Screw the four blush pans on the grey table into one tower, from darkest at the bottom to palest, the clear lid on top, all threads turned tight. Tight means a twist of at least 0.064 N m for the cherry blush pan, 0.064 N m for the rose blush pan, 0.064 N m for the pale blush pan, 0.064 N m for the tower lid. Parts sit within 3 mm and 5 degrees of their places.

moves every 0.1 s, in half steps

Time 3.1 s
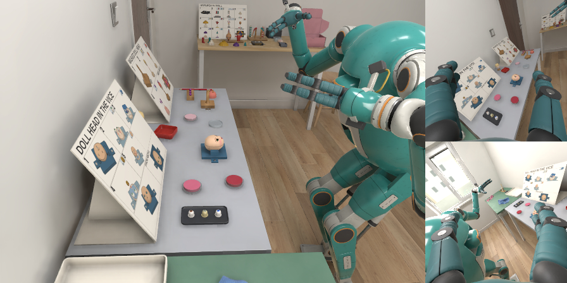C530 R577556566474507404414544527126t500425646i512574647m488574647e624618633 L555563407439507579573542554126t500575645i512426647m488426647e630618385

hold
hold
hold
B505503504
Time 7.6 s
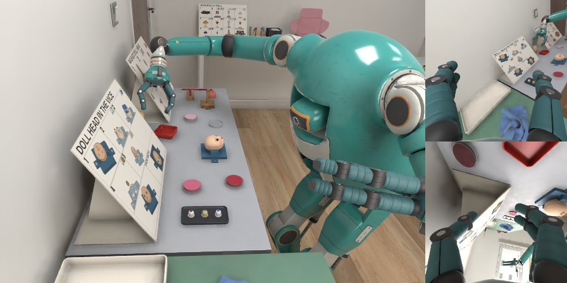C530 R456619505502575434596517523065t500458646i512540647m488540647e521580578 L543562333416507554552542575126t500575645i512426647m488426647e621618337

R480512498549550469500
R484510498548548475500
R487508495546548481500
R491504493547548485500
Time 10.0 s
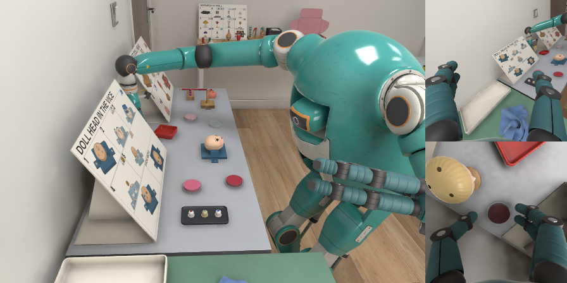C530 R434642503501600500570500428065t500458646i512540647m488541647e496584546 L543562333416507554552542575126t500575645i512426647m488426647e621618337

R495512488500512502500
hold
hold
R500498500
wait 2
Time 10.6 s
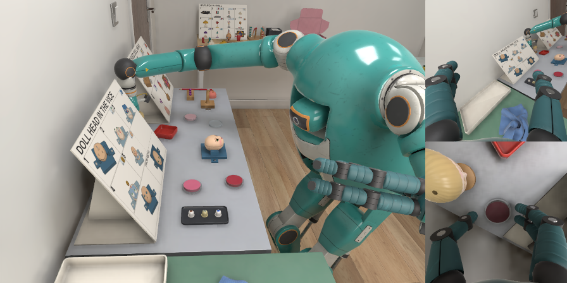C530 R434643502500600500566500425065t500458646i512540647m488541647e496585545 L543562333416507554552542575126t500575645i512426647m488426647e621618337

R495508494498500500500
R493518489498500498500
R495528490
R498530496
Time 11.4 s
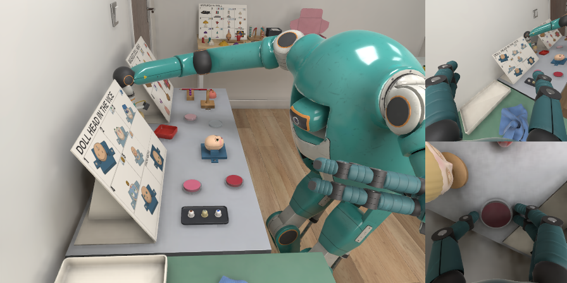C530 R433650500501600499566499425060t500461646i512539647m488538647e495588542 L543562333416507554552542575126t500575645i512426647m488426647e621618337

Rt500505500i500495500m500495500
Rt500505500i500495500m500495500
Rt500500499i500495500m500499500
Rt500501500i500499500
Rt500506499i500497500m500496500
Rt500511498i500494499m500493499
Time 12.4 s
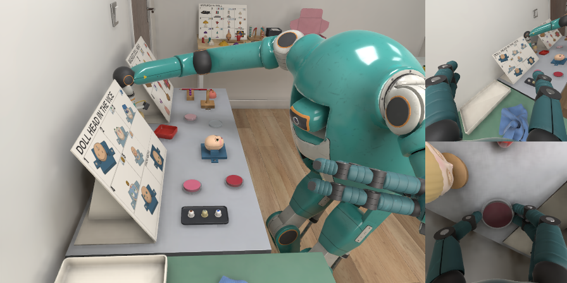C530 R433650500501600499566499425052t500466645i512535647m488536647e495588542 L543562333416507554552542575126t500575645i512426647m488426647e621618337

R505482508500496502500
R509478513500490502500
R512474517502482500500
R511468513502474500500
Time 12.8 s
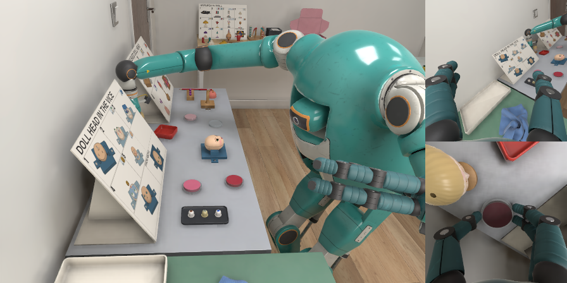C530 R435644503500600500573500432052t500466645i512535647m488535647e496586546 L543562333416507554552542575126t500575645i512426647m488426647e621618337

R513462507500458500500
R516460500500442498500
R524460498502446498500
R536464497502458498500
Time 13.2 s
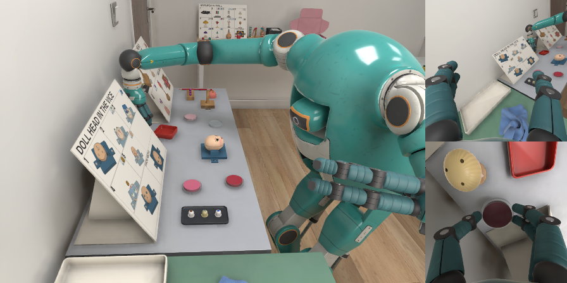C530 R439636503500600500593500464052t500466645i512535647m488535647e497581550 L543562333416507554552542575126t500575645i512426647m488426647e621618337

R547472491500474500500
R559478490500486500500
R572488497
R585496504498500498500
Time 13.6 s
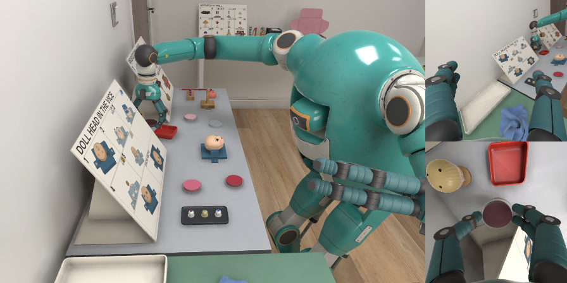C530 R453632502499600500596501473052t500466645i512535647m488535647e502578558 L543562333416507554552542575126t500575645i512426647m488426647e621618337

R600504512
R607508524
R604518538500500498500
R601528546500500496500
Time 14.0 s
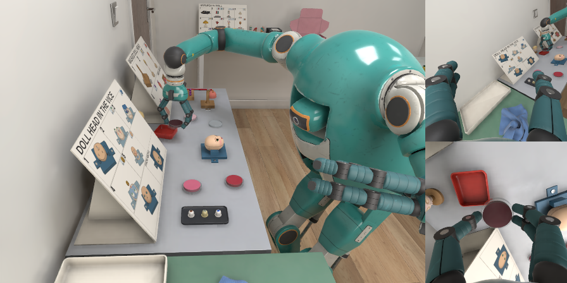C530 R476634509499600500596501473052t500466645i512535647m488535647e513573572 L543562333416507554552542575126t500575645i512426647m488426647e621618337

R589534550
R575538547
R558536541
R546536536
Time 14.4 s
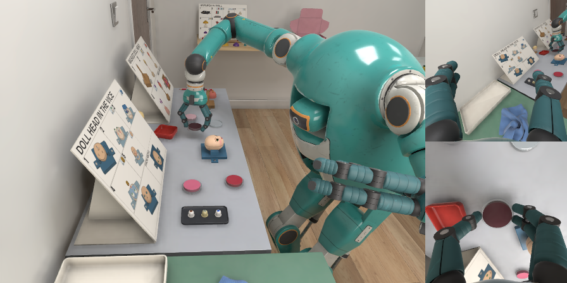C530 R491643519500600500596500473052t500466645i512535647m488535647e524562581 L543562333416507554552542575126t500575645i512426647m488426647e621618337

R533532531500498498500
R525526526
R515516515
hold
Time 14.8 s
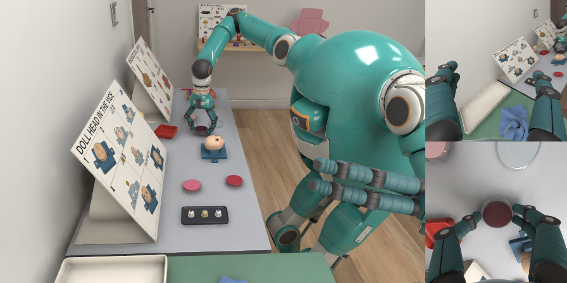C530 R496647523501600500596499474052t500466645i512535647m488535647e528557583 L543562333416507554552542575126t500575645i512426647m488426647e621618337

hold
hold
R498502500
R498506500
R500510500
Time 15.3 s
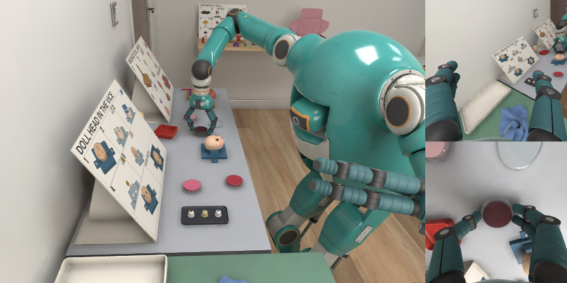C530 R495648523501600500596499474052t500466645i512535647m488535647e528558583 L543562333416507554552542575126t500575645i512426647m488426647e621618337

R502512500
R500512500
R500510500
R500500500
hold
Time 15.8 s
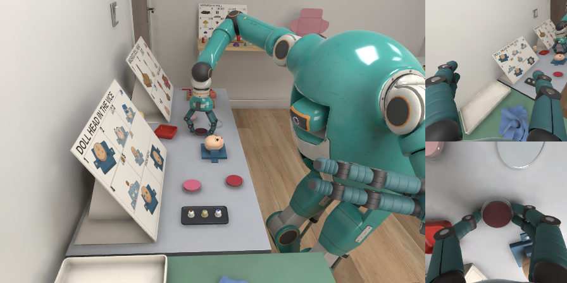C530 R496650523501600500596499474052t500466645i512535647m488535646e527559583 L543562333416507554552542575126t500575645i512426647m488426647e621618337

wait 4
Rm500491499
R500500502t500505499i500496499m500495499
Rt500499500i500501500m500501500
R500498500t500498500i500502500m500502500
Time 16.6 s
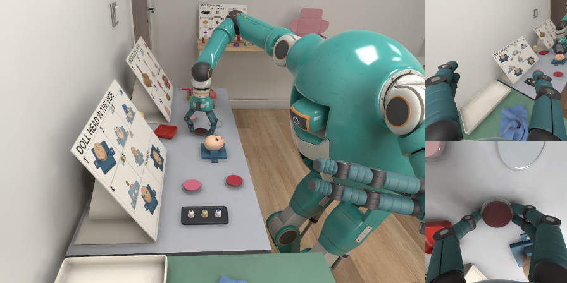C530 R496650523501600500596499474054t500465645i512536646m488536646e528559583 L543562333416507554552542575126t500575645i512426647m488426647e621618337

Rt500497500i500503500m500503500
Rt500497500i500504500m500504500
R500500500t500494500i500505500m500505500
Ri500503500m500503500
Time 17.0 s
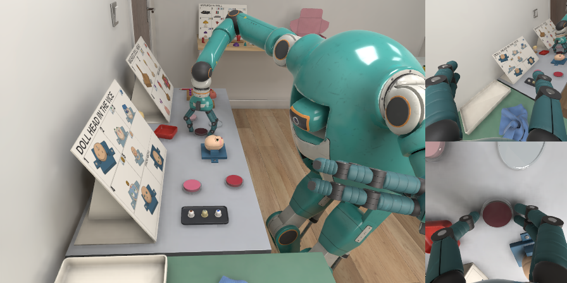C530 R496650523501600500596499474063t500460645i512540646m488540646e528559583 L543562333416507554552542575126t500575645i512426647m488426647e621618337

hold
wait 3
R500498500
R500490500500492500500
R500480500500478500500
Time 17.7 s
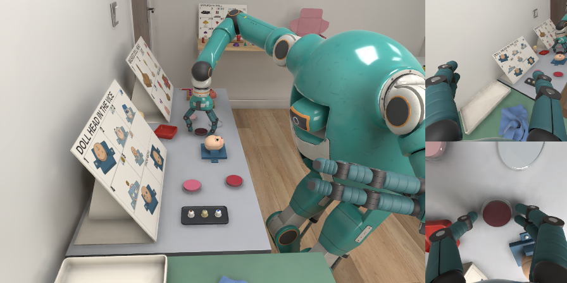C530 R496649523501600500597499476065t500458645i512541646m488541646e528558583 L543562333416507554552542575126t500575645i512426647m488426647e621618337

R502462496500464500500
R503438490498452500500
R511428469498446500500
R520430442500444500500
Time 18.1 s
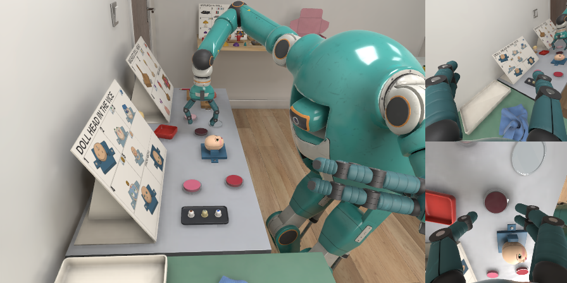C530 R497637520500600499600500510065t500458645i512541646m488541646e529551582 L543562333416507554552542575126t500575645i512426647m488426647e621618337

R532450415500444498500
R538472394500444498500e420610460
R541488384500444500500
R543496379500444500500
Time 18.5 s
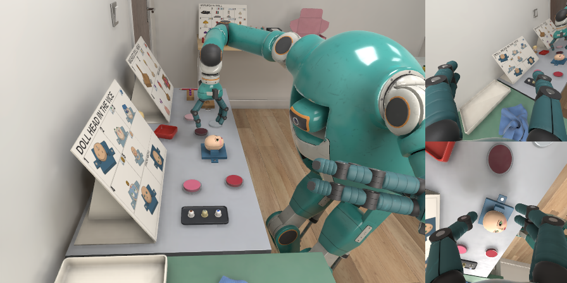C530 R505629498501600500586500551065t500458645i512541646m488541646e514571573 L542562333416507554552542575126t500575645i512426647m488426647e621618337

R545500381500446500500
R547502379500446500500e418560361
R545502379500444498500e430518358
R543502381498444498500e444490359
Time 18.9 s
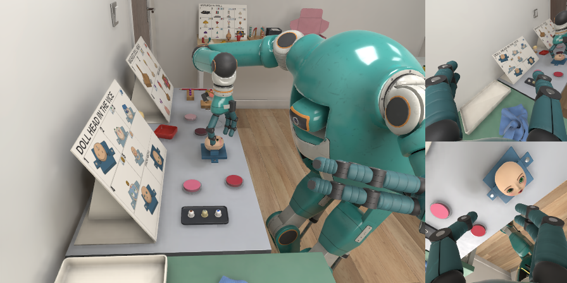C530 R514629472501600500557499582065t500458645i512541646m488541646e495585543 L542562333416507554552542574126t500575645i512426647m488426647e621618337

R543512383498444500500e460498361
R540524390498446500500e481518369
R534542410498446500500e498530400
R524560437498444500500
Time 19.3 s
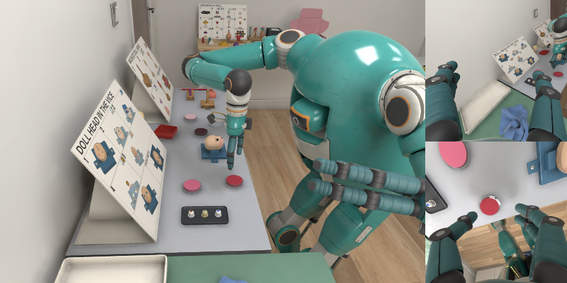C530 R523634448500600501518499598065t500458645i512541646m488541646e490587515 L543562333416507554552542575126t500575645i512426647m488426647e621618337

R513560467498450500500
R505542487498460500500
R502522498498474500500
hold
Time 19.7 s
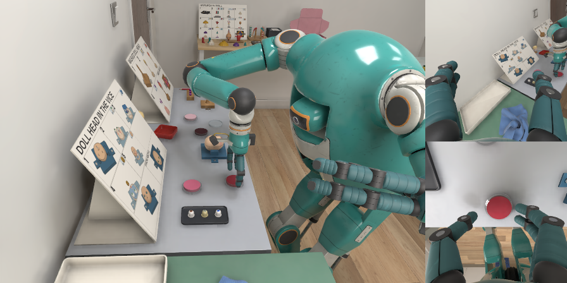C530 R525643444500600500487500599065t500458645i512541646m488541646e491591511 L543562333416507554552542575126t500575645i512426647m488426647e621618337

hold
R498500502500500500500
R496504504
R495510509
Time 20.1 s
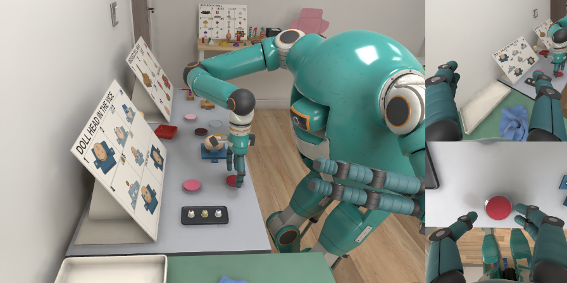C530 R525644444500600500486500599065t500458645i512541646m488541646e491592512 L543562333416507554552542575126t500575645i512426647m488426647e621618337

R497520508
R498528504t500501500i500499500m500499500
R498524500t500505500i500497500m500497500
R500514500t500504500
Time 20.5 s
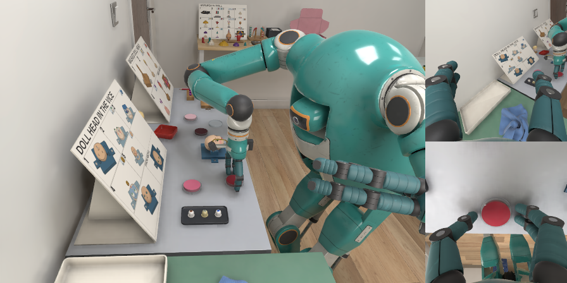C530 R524649445500600500486500599064t500459645i512540646m488540646e492594513 L543562333416507554552542575126t500575645i512426647m488426647e621618337

Rt500505500i500495500m500495500
Rt500505500i500495500m500495500
Rt500505500i500495500m500495500
Rt500504500i500495500m500495500
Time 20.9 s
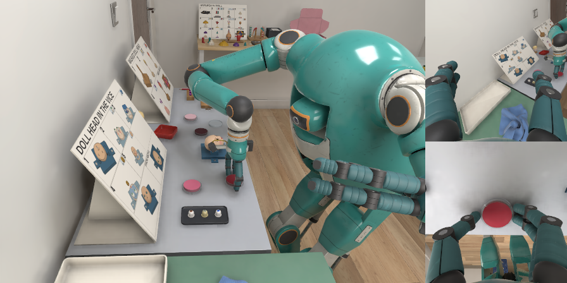C530 R524649445500600501486499599055t500465645i512537646m488537646e492594513 L543562333416507554552542575126t500575645i512426647m488426647e621618337

Rt500499500i500495500m500499500
Rt500503500i500498500m500498500
Rt500507499i500495500m500495500
Rt500512498i500493499m500492499
Rt500512498i500492499m500491499
Ri500490499m500490499
R500496498t500511498
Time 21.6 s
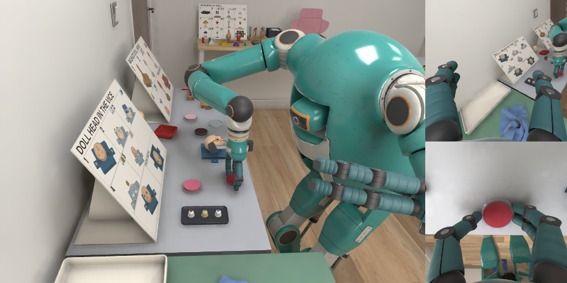C530 R524649445500600501486499599052t500467645i512536646m488536647e492594513 L543562333416507554552542575126t500575645i512426647m488426647e621618337

R500488498500498500500
R500480500500492500500
R496470500500484500500
R482452506500476500500
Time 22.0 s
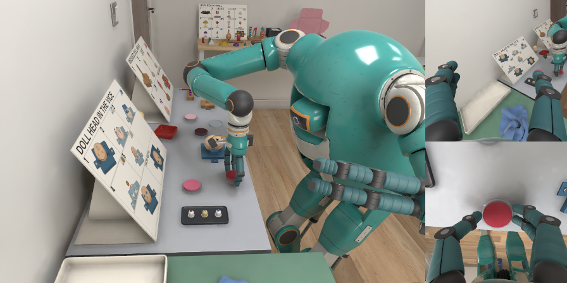C530 R523644445500600501478499597052t500467645i512535647m488536647e491592513 L543562333416507554552542575126t500575645i512426647m488426647e621618337

R463438514500470500500
R432444525498468500500
R405458535500468500500
R392476547500470500500
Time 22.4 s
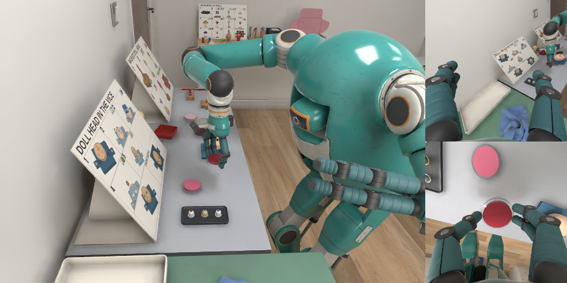C530 R507633452500600501455500589052t500467645i512535647m488536647e489581523 L543562333416507554552542575126t500575645i512426647m488426647e621618337

R387490555500468500500
R398498572500468500500
R416500590500468502500
R442500606500468502500
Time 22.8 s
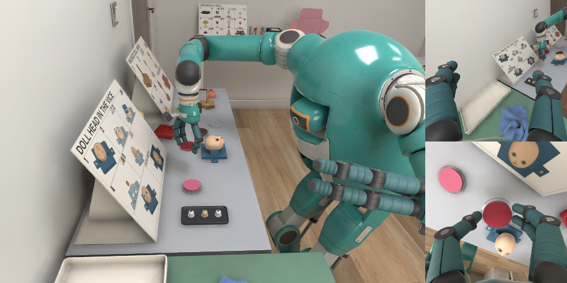C530 R486632469500600500435500576052t500467645i512535647m488535647e493575541 L543562333416507554552542575126t500575645i512426647m488426647e621618337

R465500618500468502500
R486504624500468502500
R498512623502468500500
R500528606502466500500
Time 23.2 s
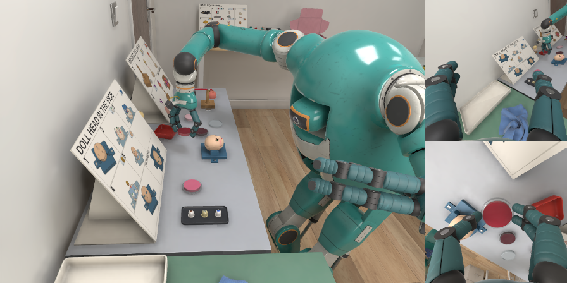C530 R483635495500600500419500558052t500467645i512535647m488535647e505568564 L543562333416507554552542574126t500575645i512426647m488426647e621618337

R500542582500468500500
R501540548500474500500
R502528518502480500500
R500514502502488500500
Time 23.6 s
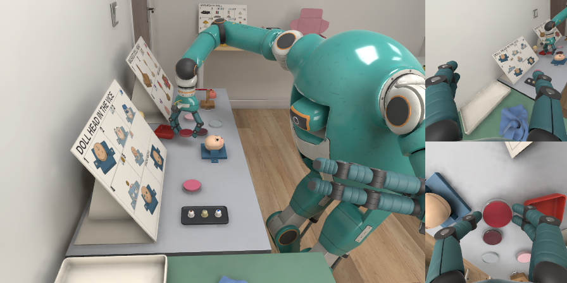C530 R483642504500600501409500542052t500467645i512535647m488535647e512566572 L543562333416507554552542575126t500575645i512426647m488426647e621618337

hold
R500502500
hold
R500500502500496500500
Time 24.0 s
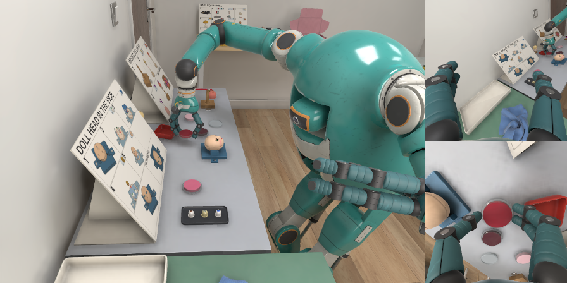C530 R483643504500600501409500542052t500467645i512535647m488535647e512566571 L543562333416507554552542575126t500575645i512426647m488426647e621618337

R505498508500478500500
R511498515500456500500
R523500528500434500500
R530500541500418500500
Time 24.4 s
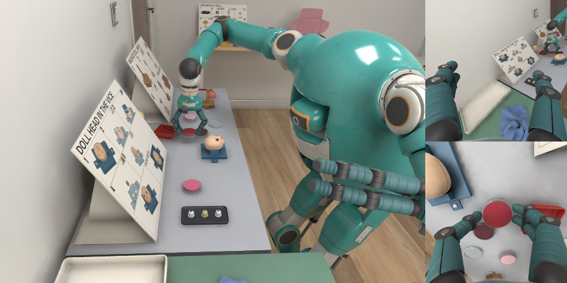C530 R486642508500600501401500511052t500467645i512535647m488535647e515564574 L542562333416507554552542575126t500575645i512426647m488426647e621618337

R537498551500414500500
R539500552500412500500
R537504551500410498500
R532506545500414498500
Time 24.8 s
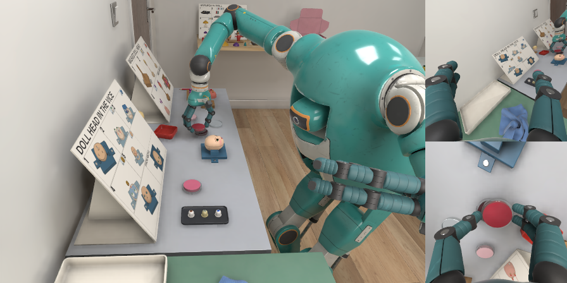C530 R495643520500600500419500441052t500467645i512535647m488535647e525554580 L543562333416507554552542575126t500575645i512426647m488426647e621618337

R521508528500428500500
R509510513500444500500
R502512504500468500500
R500512502
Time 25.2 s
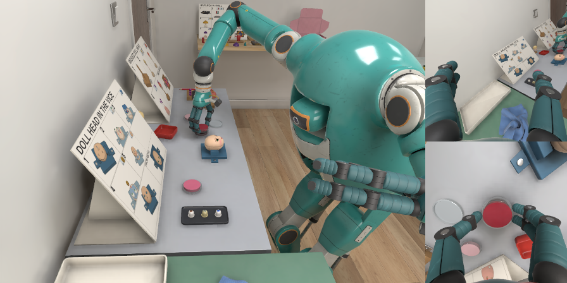C530 R497646523500600500444500417052t500467645i512535647m488535647e528551582 L543562333416507554552542575126t500575645i512426647m488426647e621618337

R500512500
R500510500502506500500
R500506500500528500500
R500504500500554500500
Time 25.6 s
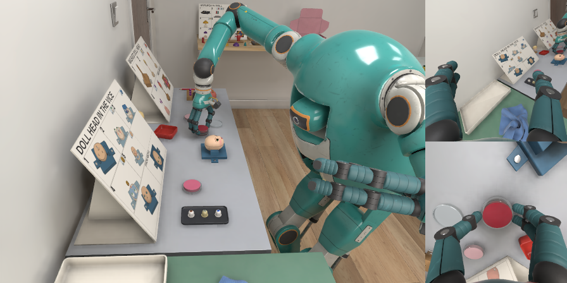C530 R497647523500600500433500426052t500467645i512535647m488535647e528552582 L543562333416507554552542575126t500575645i512426647m488426647e621618337

R500504500500584498500
R500504500500606498500
R500504500500618500500
R500504500500620500500
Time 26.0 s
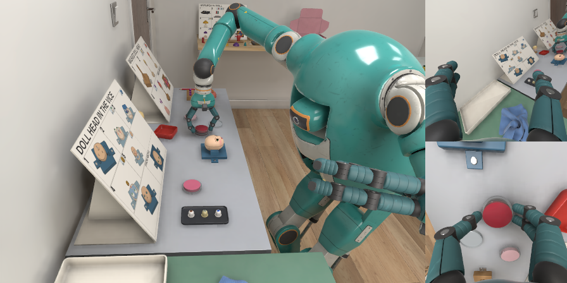C530 R497647523500600500401500484052t500466645i512535647m488535647e528553582 L543562333416507554552542575126t500575645i512426647m488426647e621618337

R498504500500620500500
R498504500500620500500
R498504500498620500500e500496500
R498504500498618500500
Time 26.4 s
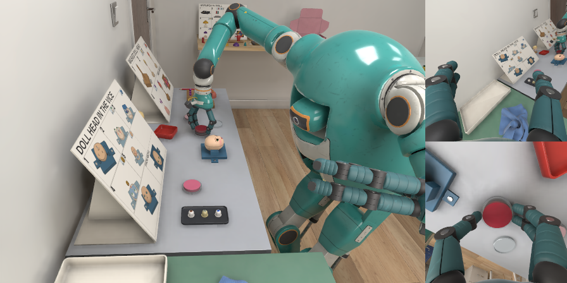C530 R497647522500600500433500574052t500466645i512535647m488535647e527553582 L543562333416507554552542575126t500575645i512426647m488426647e621618337

R498504502500620498500
R500504502500620498500
R500504502500618500500
R500504502500620500500
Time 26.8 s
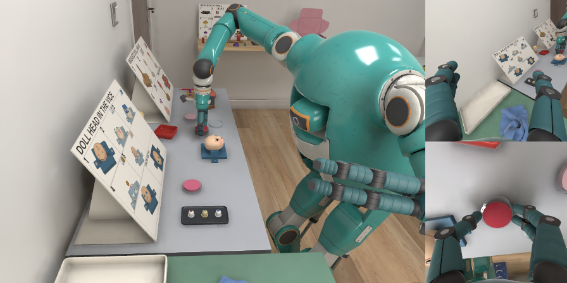C530 R496647522500600500516500599052t500466645i512535647m488535647e527553581 L543562333416507554552542575126t500575645i512426647m488426647e621618337

R500504502498618500500
R500504502498618500500
R500504502498618498500
R500504502498620498500
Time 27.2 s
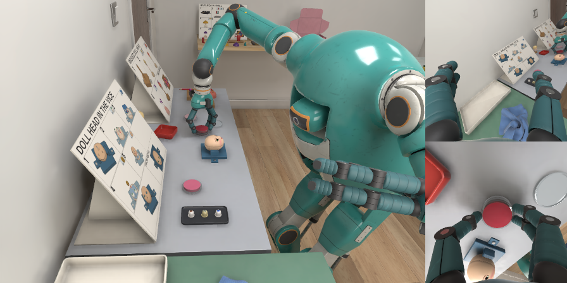C530 R496647523500600500586500551052t500466646i512535647m488535647e527553582 L543562333416507554552542575126t500575645i512426647m488426647e621618337

R502504502500620500500
R502504502500620500500e498496498
R502504502498620500500
R502504502498618500500
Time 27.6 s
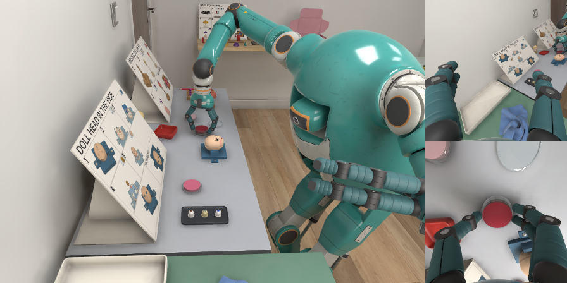C530 R496647523500600500594500465052t500466646i512535646m488535647e527552582 L543562333416507554552542575126t500575645i512426647m488426647e621618337

R502504502500618498500
R502504502500620498500
R502504500500620500500
R502504500500616500500
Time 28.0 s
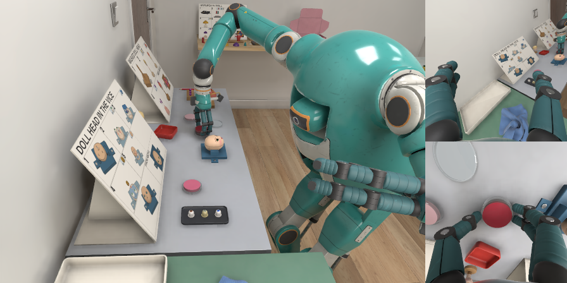C530 R497647523500600500531500405052t500466646i512535647m488535647e527553582 L543562333416507554552542575126t500575645i512426647m488426647e621618337

R502504500500600500500
R502504500500580500500
R502504500500548500500
hold
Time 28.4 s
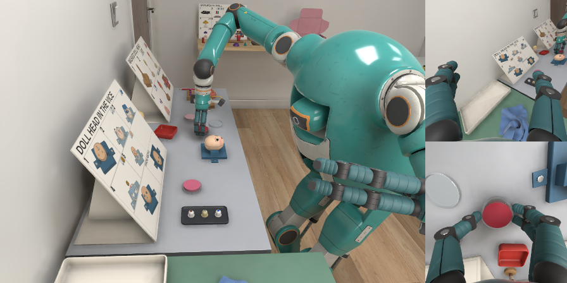C530 R497647523500600500484500401052t500466646i512535647m488535647e528553582 L543562333416507554552542575126t500575645i512426647m488426647e621618337

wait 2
R500500500t500506499i500496499m500495499
R500498500t500501500i500499500m500499500
Rt500498500i500502500m500502500
R500496500500496500500t500497500i500503500m500503500
R500486500500472500500t500496500i500504500m500504500
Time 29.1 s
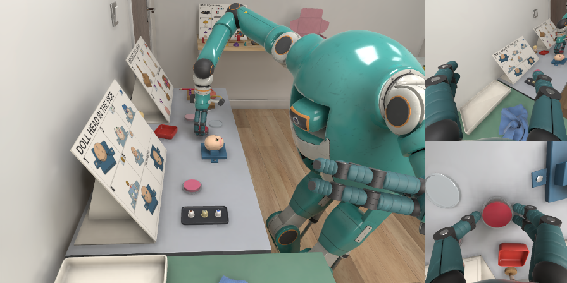C530 R497647523500600500485500401056t500464646i512537647m488537647e528553582 L543562333416507554552542575126t500575645i512426647m488426647e621618337

R498474496500442500500t500493500i500505500m500505500
R483458473500414500500t500495500i500503500m500503500
R467450445500394500500e464524481
R446464417502386500500e430552463
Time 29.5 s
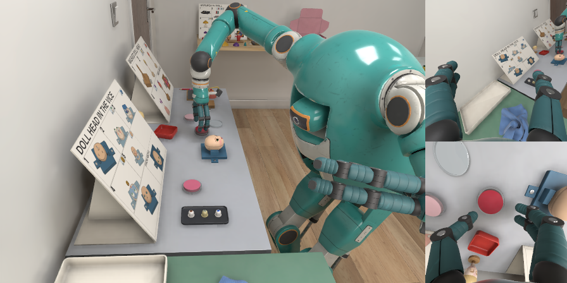C530 R493639517500600500544500410065t500458646i512541647m488541647e525553580 L543562333416507554552542574126t500575645i512426647m488426647e621618337

R434482396502384500500e405578437
R433494386500386500500e404584417
R438500379500384500500e410570404
R457502372500384502500
